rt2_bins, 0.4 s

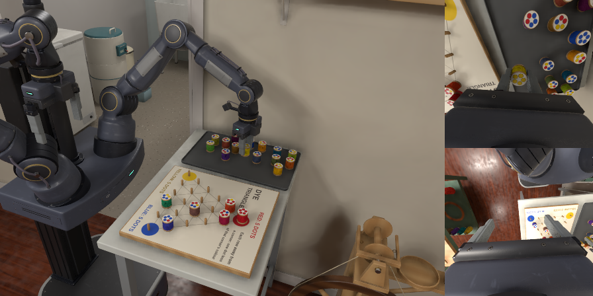R 220 -240 371, 0 0 -100, 0 100 0, 110. L 553 233 106, 1 1 -100, 33 94 1, 32. Base. Camera 813 -786 791, -27 79 -55, 94 35 4

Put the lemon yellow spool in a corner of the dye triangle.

0 128 128 128 128 128 128 0 66 82 129 127 128 142 199 128 128 128
